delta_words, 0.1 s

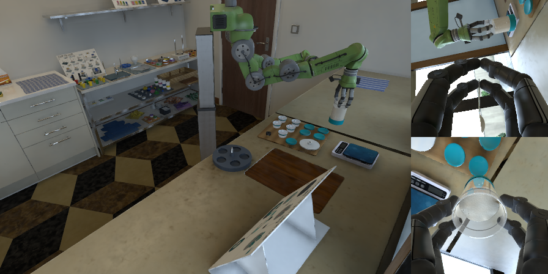R 696 558 1169, -1 100 1, 22 -1 98, 55, tips 18 -35 147, 18 36 146, -18 35 146, -18 -36 147. L 714 489 1536, 6 5 -100, 21 98 6, 0, tips 18 7 146, 18 -6 146, -18 -7 146, -18 7 146. Base. Camera 759, -2 54 84, 100 5 0

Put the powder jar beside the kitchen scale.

R right 30 down 21 near 39 cw 1 tipright 1 close 15t500520495i501469491m501469491r501531491 L up 1 tipaway 0t500499499i500503499m500505498r500496498 B500500500
